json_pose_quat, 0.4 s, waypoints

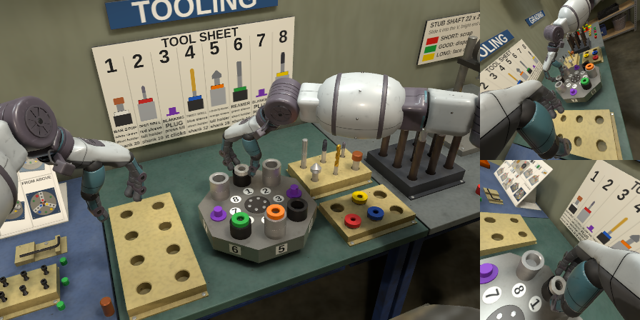R 902 -2 118, 1 -1 -100, 87 50 0, 41, tips 22 27 153, 34 89 154, 9 87 153. L 727 332 248, 1 1 -100, -53 85 0, 56, tips 21 -20 153, 34 -96 155, 9 -96 155. Base. Camera 64 318 766, 77 -29 -57, -37 -93 -4
{"right": {"position": [0.902, -0.002, 0.118], "rotation": [0.005, 0.501, 0.866, -0.002], "gripper": 0.041, "thumb": [0.022, 0.027, 0.153], "index": [0.034, 0.089, 0.154], "middle": [0.009, 0.087, 0.153]}, "left": {"position": [0.727, 0.332, 0.248], "rotation": [0.003, -0.273, 0.962, 0.002], "gripper": 0.056, "thumb": [0.021, -0.020, 0.153], "index": [0.034, -0.096, 0.155], "middle": [0.009, -0.096, 0.155]}, "base": [0.000, 0.000, 0.000]}

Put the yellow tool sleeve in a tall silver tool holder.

{"right": {"position": [0.890, -0.019, 0.159], "rotation": [0.003, 0.501, 0.866, -0.004], "gripper": 0.045, "thumb": [0.022, 0.026, 0.153], "index": [0.034, 0.090, 0.154], "middle": [0.009, 0.091, 0.154]}, "left": {"position": [0.727, 0.332, 0.247], "middle": [0.009, -0.097, 0.155]}}
